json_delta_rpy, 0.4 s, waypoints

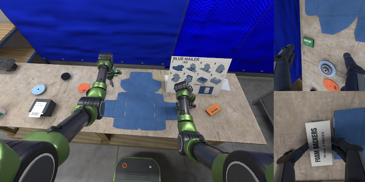R 523 -325 921, -17 0 -99, -3 100 0, 51, tips 0 -33 145, 12 35 147, -12 36 147. L 727 221 1014, 48 0 -88, -88 0 -48, 126, tips 0 75 145, 12 -74 147, -12 -74 147. Base. Head 3 57. Camera 105 3 1792, 54 3 -84, 5 -100 0

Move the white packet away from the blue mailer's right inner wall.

{"right": {"position": {"x": -2.4, "y": -1.8, "z": 28.8}, "grip": 0.29, "thumb": {"thumb_x": 0.0, "thumb_y": 10.8, "thumb_z": -2.0}, "index": {"index_x": 0.0, "index_y": -8.9, "index_z": -1.0}, "middle": {"middle_x": 0.0, "middle_y": -9.8, "middle_z": -1.1}}, "left": {"position": {"x": 0.0, "y": 0.1, "z": -0.2}, "rotation": {"roll": 0.0, "pitch": -0.1, "yaw": 0.0}}, "base": {"forward": 0.1, "left": 0.1, "turn_left": 0.0}}
